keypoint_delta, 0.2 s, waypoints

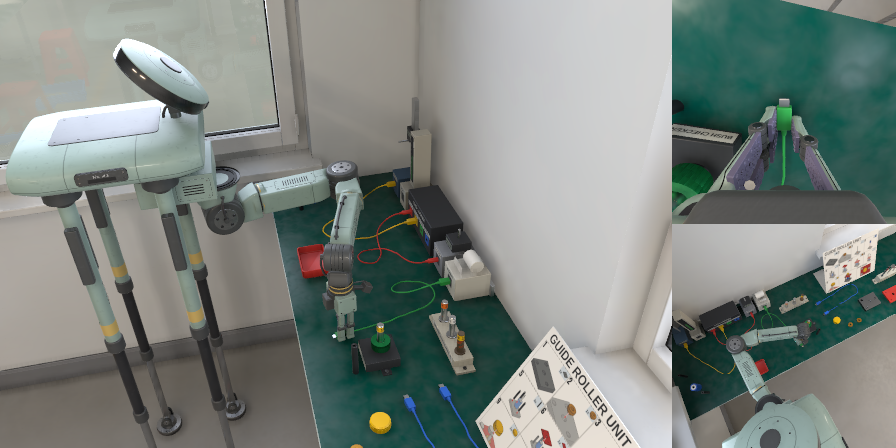R -46 1156 1193, 0 100 0, -36 0 93, 17. Base. Camera 1175, -3 56 83, 100 6 0

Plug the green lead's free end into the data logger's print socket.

R500495503495500516507500484
